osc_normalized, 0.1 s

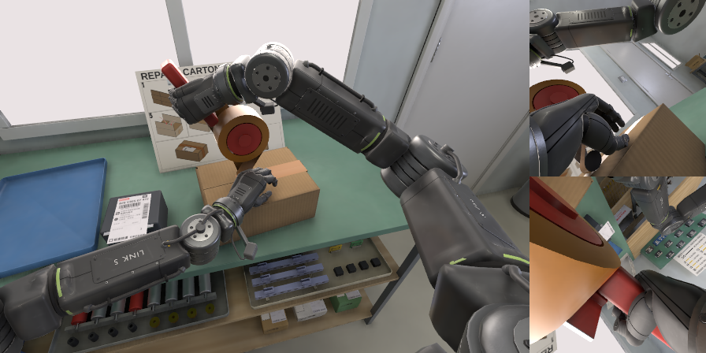R 619 -93 1123, 94 27 -21, -33 87 -37, 0, tips 7 32 87, 16 26 84, 5 24 67, -6 22 66, -15 24 67. L 496 -226 943, 40 -69 -61, -31 53 -79, 12, tips 14 -28 103, 18 -53 105, 4 -53 105, -10 -53 102, -23 -55 92. Base. Head -26 41. Camera 128 -37 1345, 68 -32 -66, -43 -90 0

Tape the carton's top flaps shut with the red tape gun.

[0.002, 0.047, -0.009, -0.018, 0.004, -0.002, 1.00, 0.000, 0.000, 0.000, 0.000, 0.000, 0.000, 0.000, 0.000, 0.000, 0.000, 0.000, 0.000, 0.000, 0.000, 0.000, 0.000, 0.000, 0.000, 0.000, 0.000, 0.000, -0.08, 0.000, 0.000, 0.000, 0.000, 0.000, 0.000, 0.000, 0.000, 0.000, 0.000, 0.000, 0.000, 0.000, 0.000, 0.000, 0.000, 0.000, 0.000, 0.000, 0.000]
